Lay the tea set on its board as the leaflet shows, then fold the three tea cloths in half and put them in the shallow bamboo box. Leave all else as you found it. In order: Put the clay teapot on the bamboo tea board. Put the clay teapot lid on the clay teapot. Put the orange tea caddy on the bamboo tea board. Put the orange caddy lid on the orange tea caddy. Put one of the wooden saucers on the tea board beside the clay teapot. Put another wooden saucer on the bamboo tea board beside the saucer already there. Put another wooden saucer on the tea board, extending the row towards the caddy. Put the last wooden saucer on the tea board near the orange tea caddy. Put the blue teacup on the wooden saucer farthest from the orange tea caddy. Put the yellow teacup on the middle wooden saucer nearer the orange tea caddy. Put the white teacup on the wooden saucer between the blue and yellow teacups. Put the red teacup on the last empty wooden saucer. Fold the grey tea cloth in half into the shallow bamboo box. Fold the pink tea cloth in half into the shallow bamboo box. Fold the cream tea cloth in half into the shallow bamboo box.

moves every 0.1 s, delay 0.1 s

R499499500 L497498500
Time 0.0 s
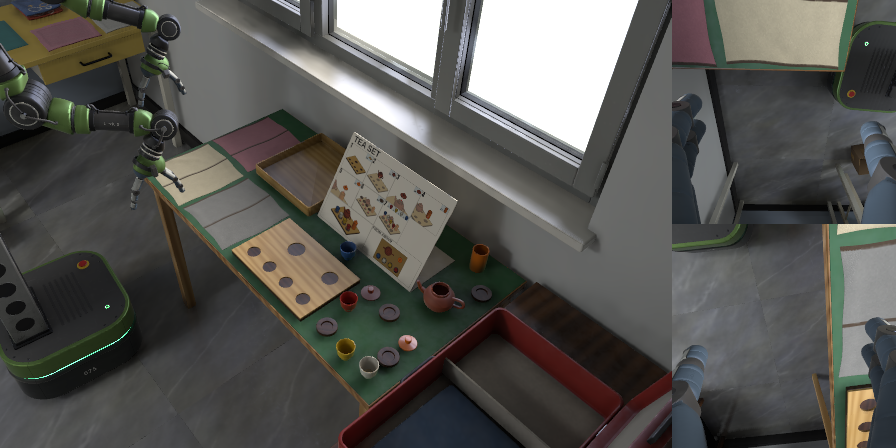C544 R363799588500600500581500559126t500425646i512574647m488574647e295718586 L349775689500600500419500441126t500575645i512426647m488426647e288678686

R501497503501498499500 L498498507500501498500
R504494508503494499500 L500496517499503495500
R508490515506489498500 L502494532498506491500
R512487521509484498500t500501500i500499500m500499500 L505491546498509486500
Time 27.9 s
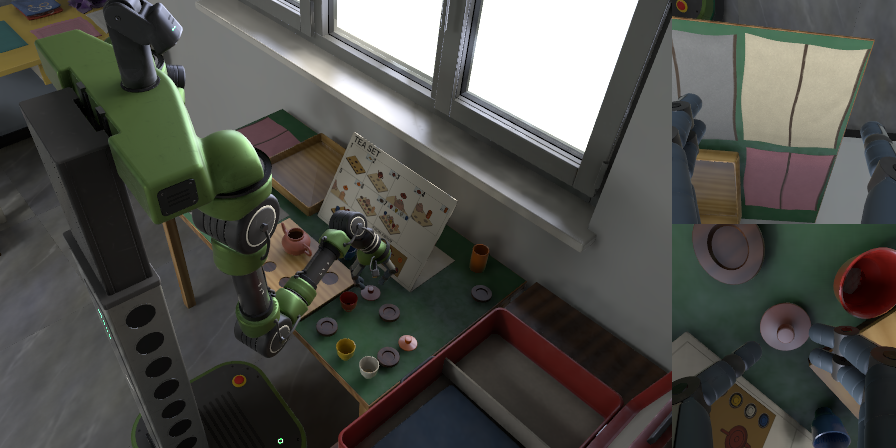C544 R521823525500600500401500489038t500473645i512528646m488528646e455782454 L366782646500600500435500576126t500575645i512426647m488426647e383778565

R500503499
R500507499t500497501i500501501m500501501
R500511499
R499514499t500502499i500498499m500498499
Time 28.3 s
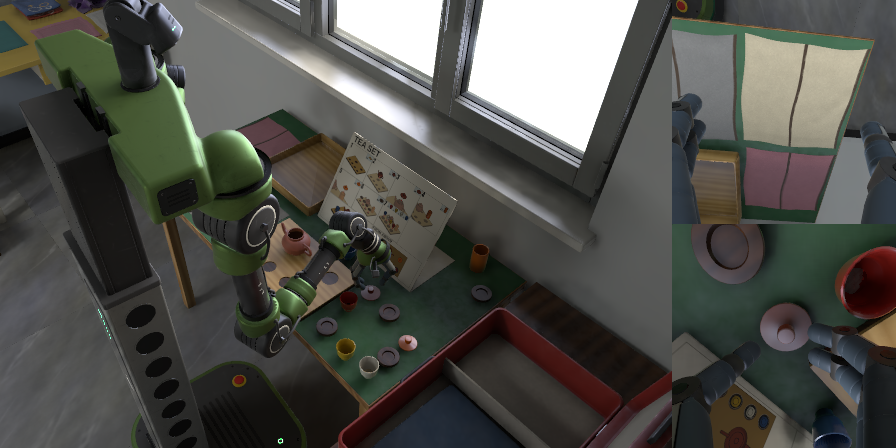C544 R521824525500600500401500489039t500471645i512528647m488528647e455782454 L366782646500600500435500576126t500575645i512426647m488426647e383778565

R500515499t500506499i500495499m500495499
R500513499t500502500i500498500m500498500
R500510498t500504500i500496500m500497500
R500506499t500498501i500501501m500501501
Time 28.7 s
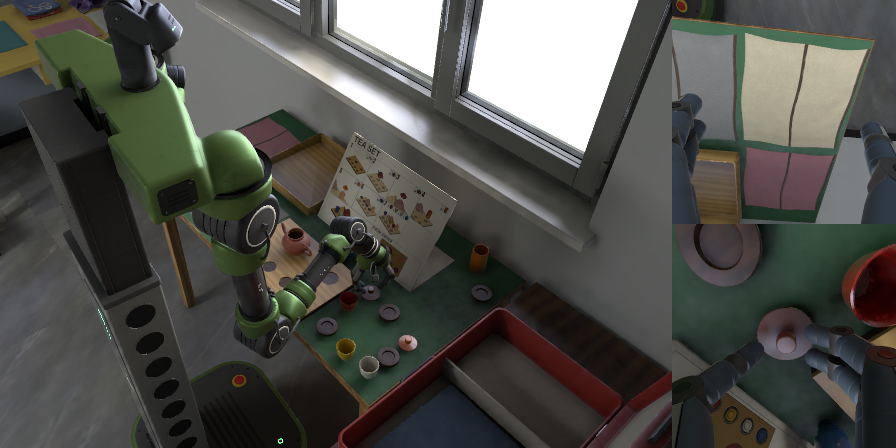C544 R521829525500600500401500489033t500475645i512525646m488525646e454782453 L366782646500600500435500576126t500575645i512426647m488426647e383778565

Ri500502500m500501500
Ri500502500
Rm500501500
hold
hold
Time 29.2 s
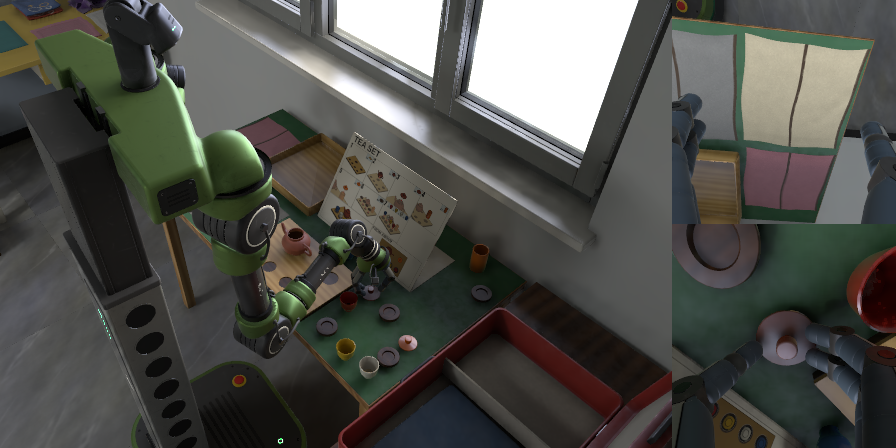C544 R521830525500600500401500489035t500473646i512526647m488526647e454782453 L366782646500600500435500576126t500575645i512426647m488426647e383778565

Rt500505500i500495500m500495500
hold
Rt500505500i500495500m500495500
Rt500506500i500495500m500495500
Rt500505500i500495500m500495500
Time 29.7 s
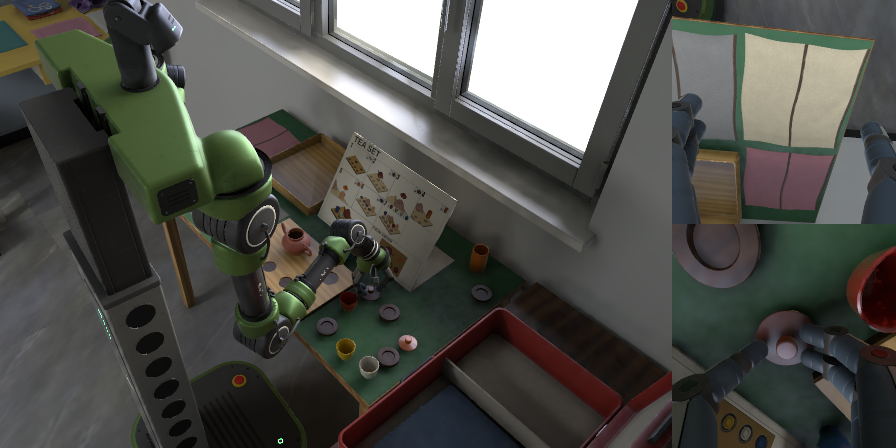C544 R521830525500600500401500489023t500479646i512520647m488520647e454782453 L366782646500600500435500576126t500575645i512426647m488426647e383778565

Rt500506500i500495500m500495500
Rt500506500i500495500m500495500
Rt500506500i500495500m500495500
Rt500506500i500495500m500495500
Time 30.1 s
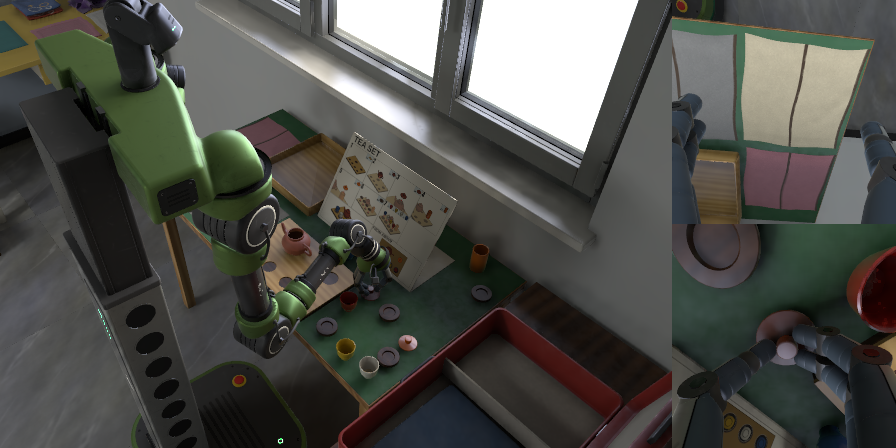C544 R521830525500600500401500489011t500486646i512515647m488514647e454782453 L366782646500600500435500576126t500575645i512426647m488426647e383778565

Rt500501500i500499500m500499500
Rt500505497i500497498m500497498
Rt500509495i500494497m500493497
Rt500511495i500491497m500491497
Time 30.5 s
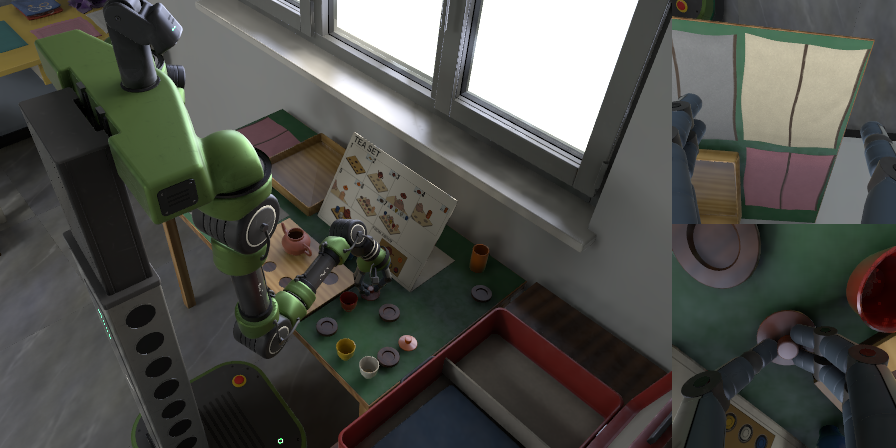C544 R521830525500600500401500489008t500488645i512514646m488514647e454782453 L366782646500600500435500576126t500575645i512426647m488426647e383778565

R499499499500500499500i500492497m500491497
hold
hold
hold
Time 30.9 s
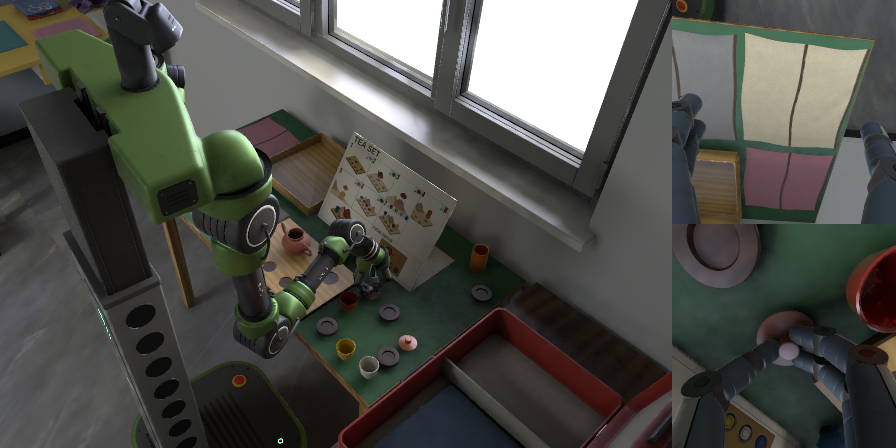C544 R521830525501600500401501489007t500489645i512513646m488513647e454782453 L366782646500600500435500576126t500575645i512426647m488426647e383778565

hold
R500490499
R500478499
R500463499
R498453500501500501500
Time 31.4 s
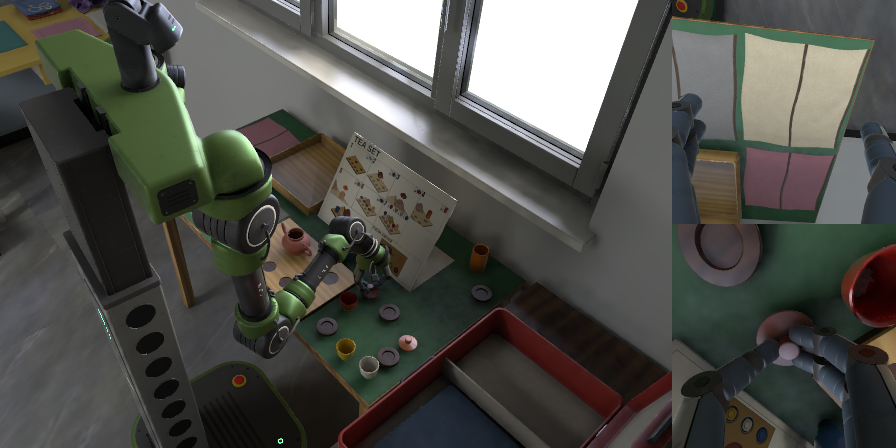C544 R521825525501600500401501490007t500489645i512513646m488513647e454782453 L366782646500600500435500576126t500575645i512426647m488426647e383778565

R491449505
R482452512
R471463521
R463474527
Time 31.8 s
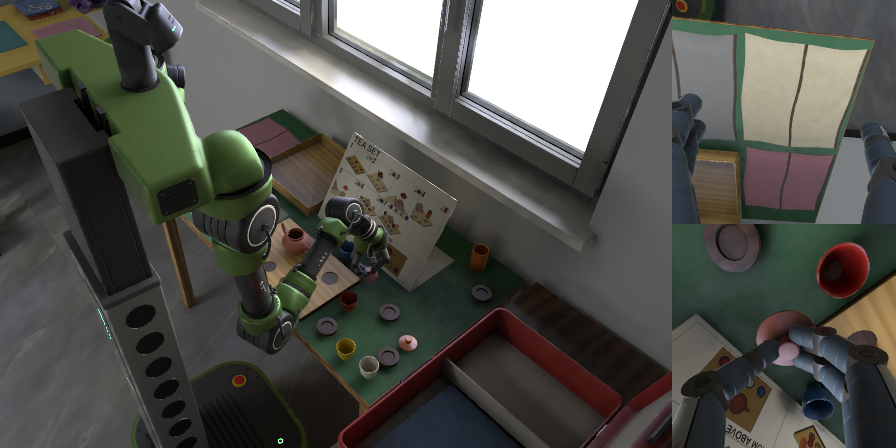C544 R516809529500600501401500489007t500489645i512513646m488513647e456782457 L366782646500600500435500576126t500575645i512426647m488426647e383778565

R458483531
R456486533
R455489533
R455489533
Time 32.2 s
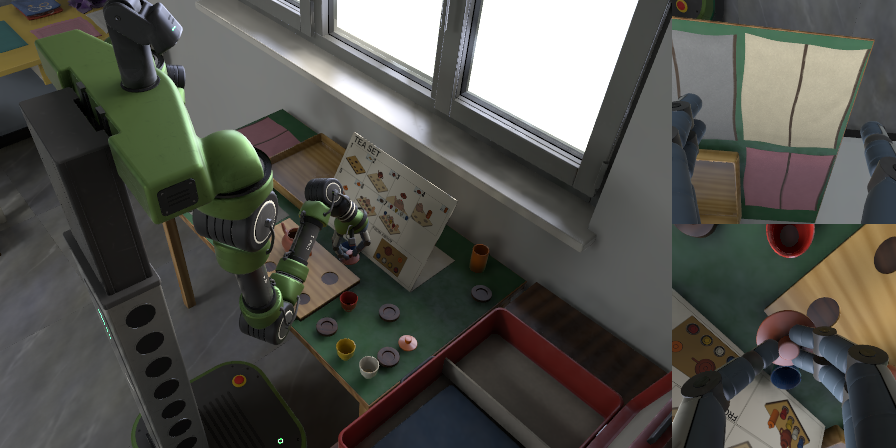C544 R502804539500600500401500489007t500489645i512513646m488513647e456781462 L366782646500600500435500576126t500575645i512426647m488426647e383778565

R455490533
R455490533
R455492534
R455494534
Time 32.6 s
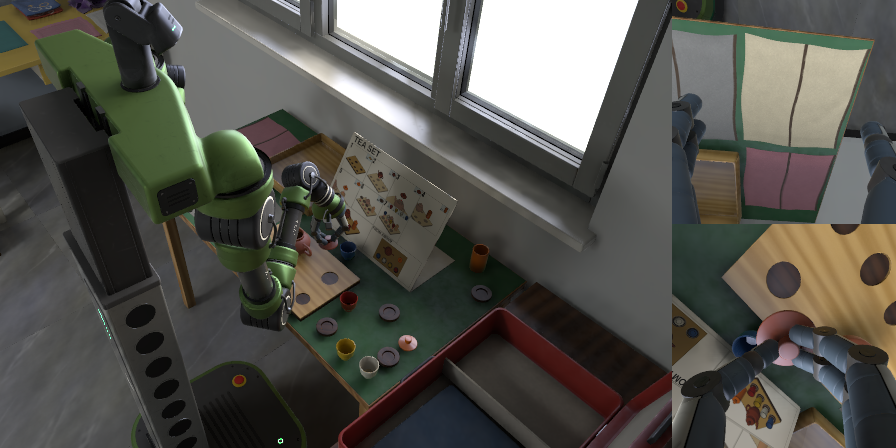C544 R487801550500600500401500490007t500489645i512513646m488513647e455780470 L366782646500600500435500576126t500575645i512426647m488426647e383778565

R455496535
R456499534
R459506532
R464513527
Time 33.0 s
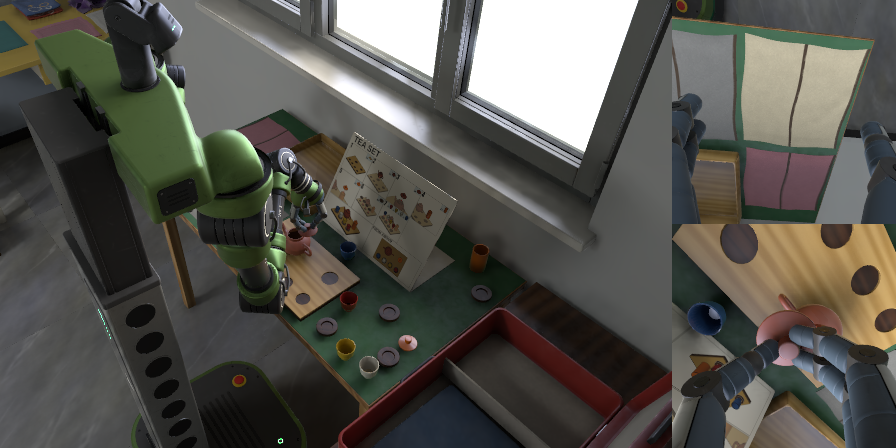C544 R475801561500600500401500490007t500489645i512513646m488513647e453778477 L366782646500600500435500576126t500575645i512426647m488426647e383778565

R476517518
R488517508
R496512502
hold
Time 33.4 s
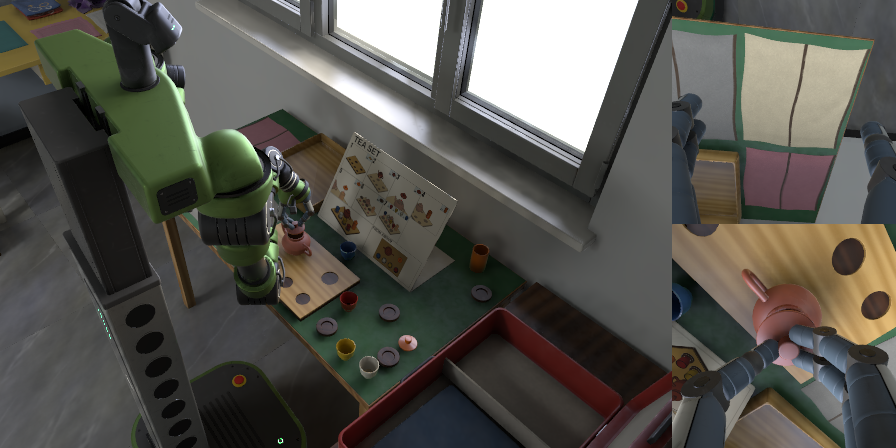C544 R467807567500600500401500490007t500489645i512513646m488513647e450776482 L366782646500600500435500576126t500575645i512426647m488426647e384778565

hold
hold
Rt500508497m500491496
hold
R501500498500500503500
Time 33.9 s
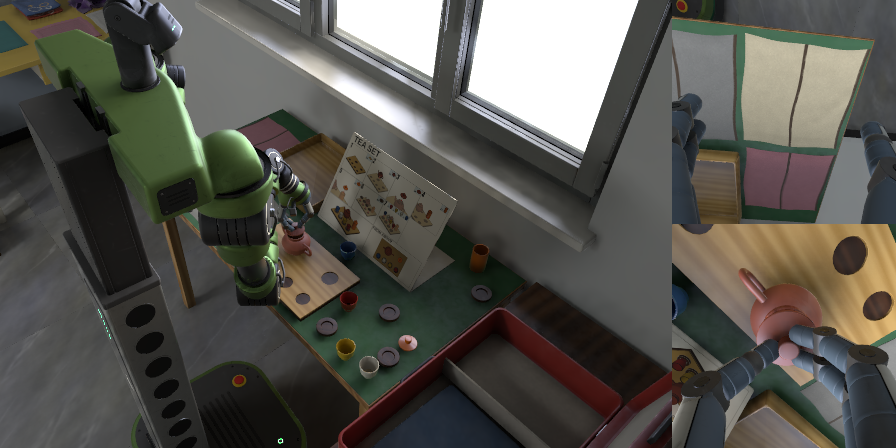C544 R467807567500600501401500489007t500488645i512513646m488513646e450776482 L366782646500600500435500576126t500575645i512426647m488426647e384778565

R502502499499500509500
R503504499499500511500
R503505499
R502505499
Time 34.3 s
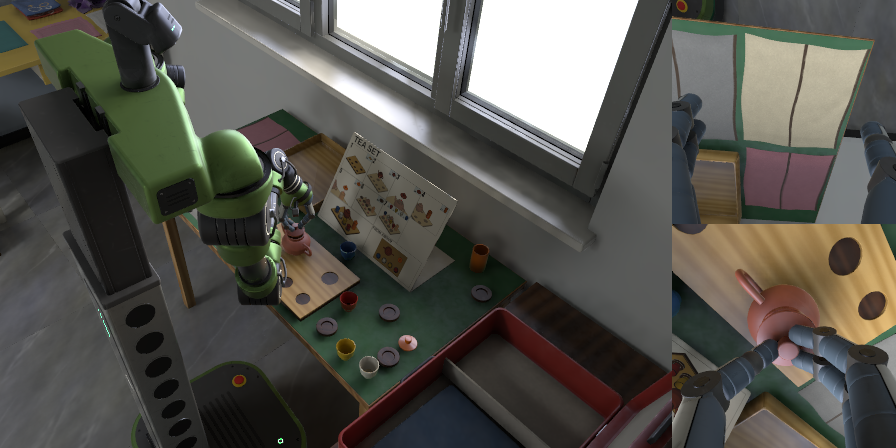C544 R467808567492600499401491490007t500488645i512513646m488513646e452776482 L366782646500600500435500576126t500575645i512426647m488426647e384778565

R500505499
R500504499
R499504498
R500504498
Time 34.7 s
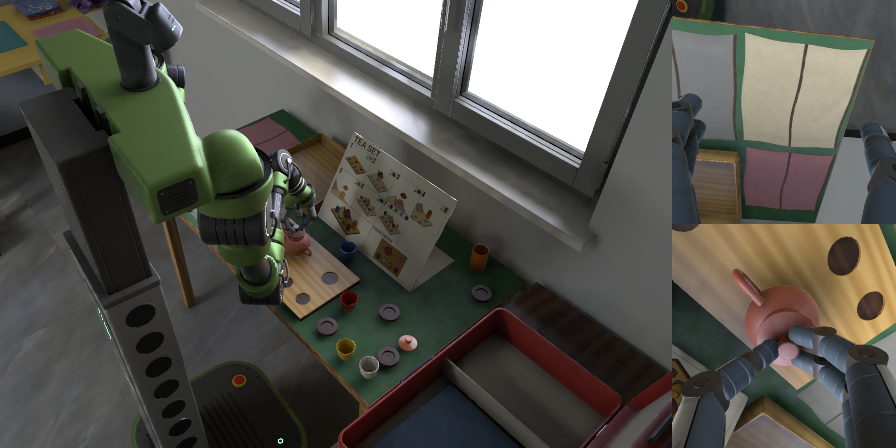C544 R467810567490599499401490490007t500488645i512513646m488513646e452776482 L366782646500600500435500576126t500575645i512426647m488426647e383778565

R500504499
R500503499
R500503499
hold
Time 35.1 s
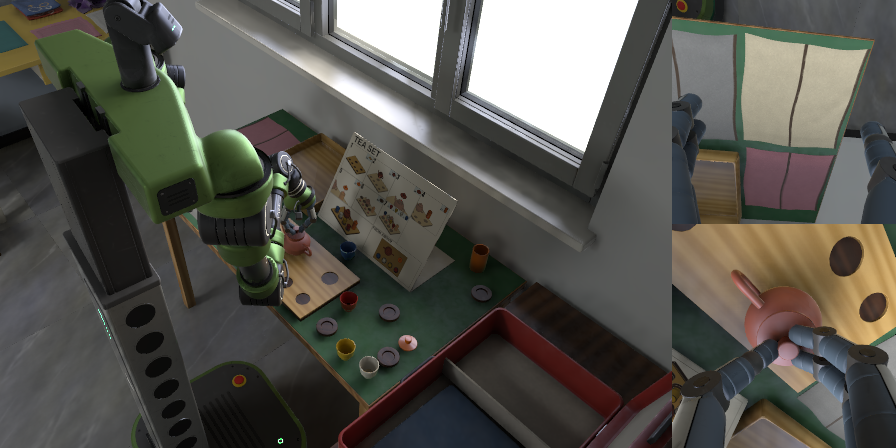C544 R467811567490599499401490490007t500488645i512513646m488513646e452776482 L366782646500600500435500576126t500575645i512426647m488426647e384778565

R500502499
R500499499
hold
hold
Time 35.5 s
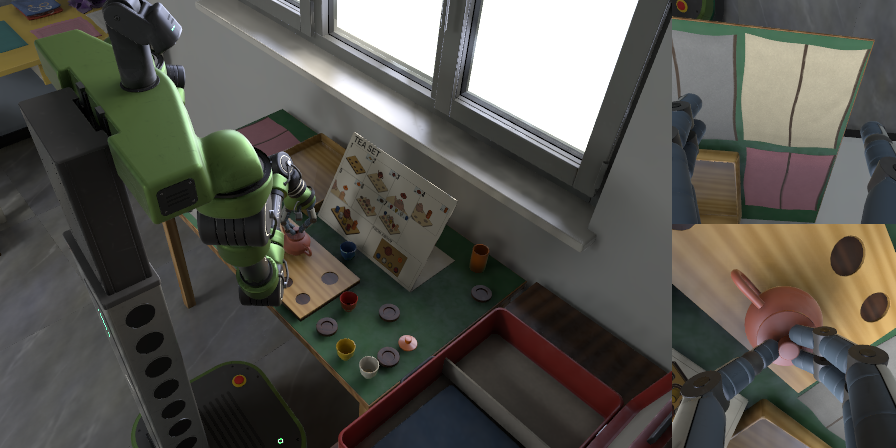C544 R467812567490599499401490490007t500488645i512513646m488513646e452776482 L366782646500600500435500576126t500575645i512426647m488426647e384778565

hold
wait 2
Rt500505498i500495498m500495498
Rt500501500i500499500m500499500
Rt500499500i500501500m500501500
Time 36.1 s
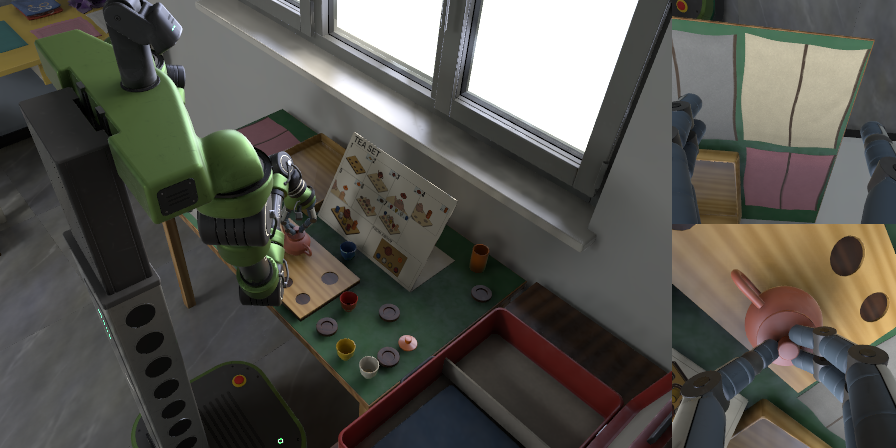C544 R467812567490599499401490490008t500488645i512513646m488513646e452776482 L366782646500600500435500576126t500575645i512426647m488426647e383778565

Rt500498500i500503500m500502500
Rt500496500i500504500m500503500
Rt500492500i500506500m500506500
Rt500488500i500510500m500510500
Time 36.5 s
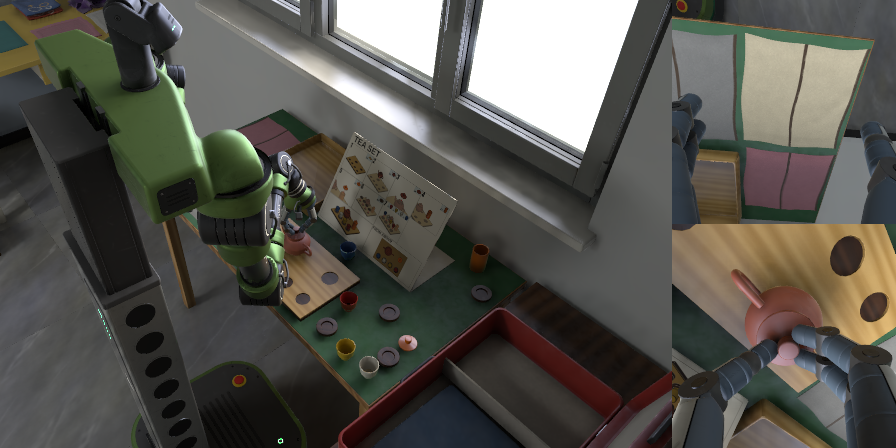C544 R467812567490599499401490490015t500485645i512517647m488516647e452776482 L366782646500600500435500576126t500575645i512426647m488426647e383778565

Rt500491500i500507500m500508500
hold
Ri500502500
hold
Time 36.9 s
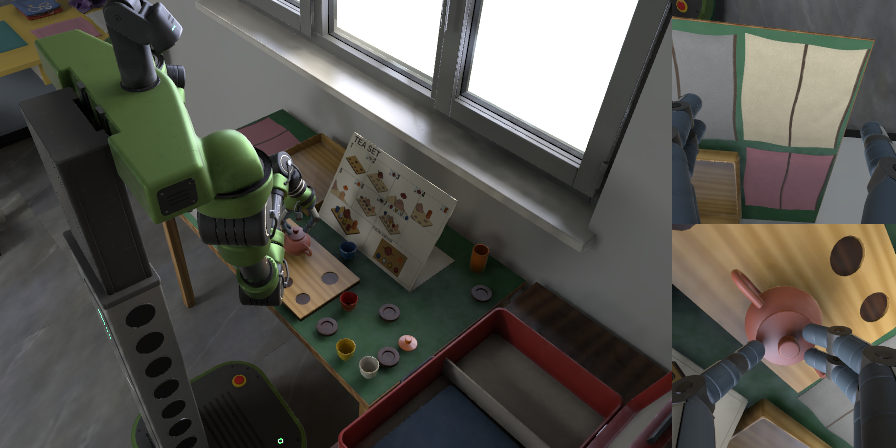C544 R467812567490599499401490490033t500474645i512525647m488525647e452776482 L366782646500600500435500576126t500575645i512426647m488426647e384778565

hold
R499488498t500498500i500502500m500501500
R501477497t500496500i500504500m500504500
R509466490501500500500
R520464480502500500500t500496500i500504500m500504500
